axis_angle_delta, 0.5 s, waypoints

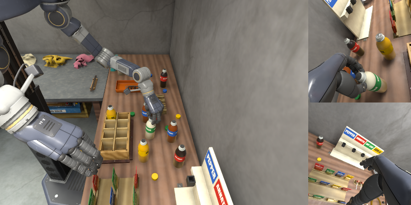R 431 -412 449, 0 0 -100, 100 0 0, 96, tips 15 -12 123, 21 106 124, 4 106 125, -13 107 122, -28 104 102. L 560 20 146, 0 0 -100, -71 71 0, 22, tips 15 -27 124, 24 -64 126, 6 -63 125, -10 -40 60, -21 -40 55. Base. Camera 636 -624 834, -8 75 -66, 99 14 4

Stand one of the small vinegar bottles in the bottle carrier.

right position: 0.0 0.0 0.0; rotation: -0.61 -0.79 -0.02 0.1
left position: -4.8 -1.7 8.0; rotation: -0.14 0.98 -0.13 0.3; gripper: 0.7; thumb: 0.1 -1.3 -0.3; index: -0.1 0.7 -0.2; middle: 0.0 0.6 -0.2; ring: 0.0 -0.1 -0.3; little: 0.0 -0.1 -0.3
base: 0.0 0.0 0.0
